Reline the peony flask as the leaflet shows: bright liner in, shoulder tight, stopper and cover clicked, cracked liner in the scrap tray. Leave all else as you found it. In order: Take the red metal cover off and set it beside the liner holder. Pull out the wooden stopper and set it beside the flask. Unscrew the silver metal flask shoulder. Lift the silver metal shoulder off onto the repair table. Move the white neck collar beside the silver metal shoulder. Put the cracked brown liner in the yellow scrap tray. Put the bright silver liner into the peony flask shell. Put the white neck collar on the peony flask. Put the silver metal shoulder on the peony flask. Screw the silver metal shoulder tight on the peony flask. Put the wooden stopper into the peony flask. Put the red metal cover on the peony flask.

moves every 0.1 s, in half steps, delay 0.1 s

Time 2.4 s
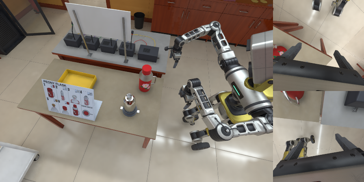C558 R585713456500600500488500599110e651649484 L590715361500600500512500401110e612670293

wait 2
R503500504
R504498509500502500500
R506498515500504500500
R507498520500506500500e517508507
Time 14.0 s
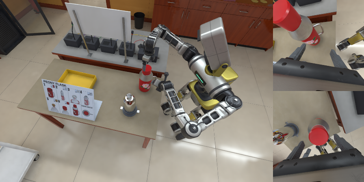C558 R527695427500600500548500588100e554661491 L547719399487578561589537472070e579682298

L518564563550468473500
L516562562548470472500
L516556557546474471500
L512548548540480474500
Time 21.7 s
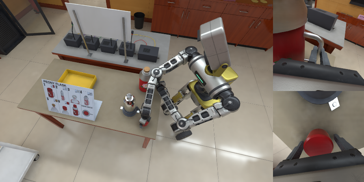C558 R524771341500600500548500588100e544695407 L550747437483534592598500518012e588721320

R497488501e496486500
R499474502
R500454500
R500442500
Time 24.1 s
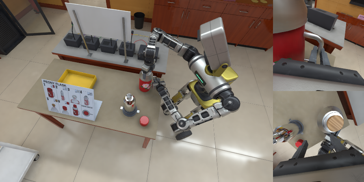C558 R527700412500600499555501583075e544661478 L550747437483534592598500518012e588720320

R503500577502502501500e544508557
R503514557
R501528531501502498500
R500536512
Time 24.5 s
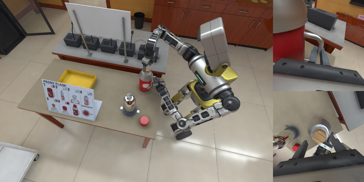C558 R527701427499600500556501583075e554663491 L550747437483534592598500518012e588720320

R499534502
R500524500
R500512500
hold
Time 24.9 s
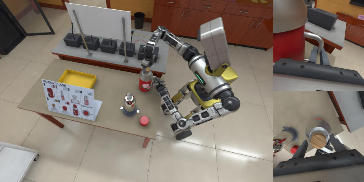C558 R527707427500600500557500582075e555666492 L550747437483534592598500518012e588720320

hold
R500500500500500500460
R500500500500500500460
R500500500500500500473
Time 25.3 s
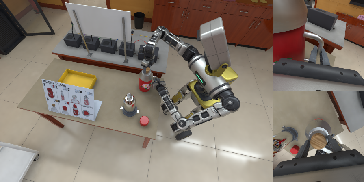C558 R527707427500600500557500582048e555666492 L550747437483534592598500518012e588720320

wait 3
R500498500
R500494500
R500488500
R500482500
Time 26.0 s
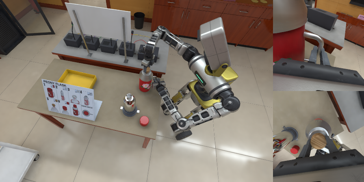C558 R527706427500600500557500582047e555666492 L550747437483534592598500518012e588721320

R498476499
R500472500
R500474500
R500480500
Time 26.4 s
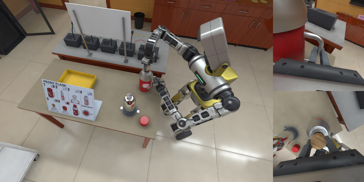C558 R527701427500600500557500582047e554664492 L550747437483534592598500518012e588720320

hold
hold
hold
R492496507500502500500
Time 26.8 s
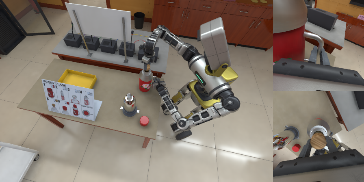C558 R527699427500600500557500582047e554663491 L550747437483534592598500518012e588721320

R483492518500508500500
R467486534500514500500
R452484549500520500500
R441496561500526500500
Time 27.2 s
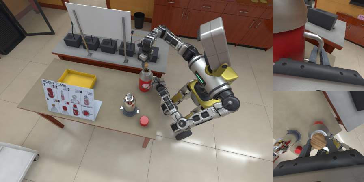C558 R522697433500600500563500578047e555664492 L550747437483534592598500518012e588721320

R438514566502528501500
R443544560502530501500
R452570549501530503500e515516515
R463588537501530503500e515518515
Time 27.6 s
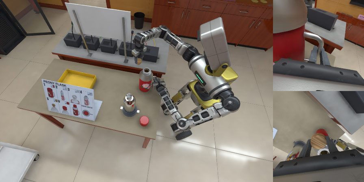C558 R509703445500600500578500562047e557666495 L550747437483534592598500518012e588721320

R473596528500532500500e509520509
R482604520500532500500
R487606516499532502500
R490604510499530502500
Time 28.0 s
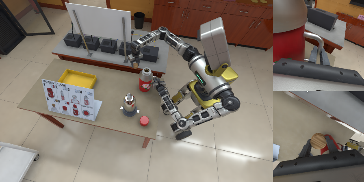C558 R504724451500600500591500542047e559670497 L550747437483534592598500518012e588720320

R492604507500530500500
R495604504500530500500
R498602503499530502500
R499594502499528502500e488518489
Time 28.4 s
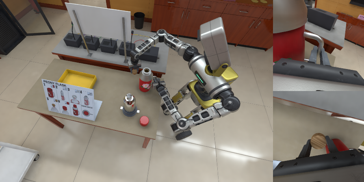C558 R502747453500600500598500520047e558676496 L550747437483534592598500518012e588720320

R497582501500524500500
R497566501500518500500
R500552500502512501500
R500534500
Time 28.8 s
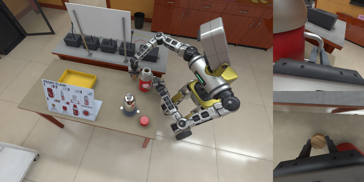C558 R502764453500600500600500504047e555680493 L550747437483534592598500519012e588721320

R500520500499502502528
R500510500
R502504501500500500500
R500500500
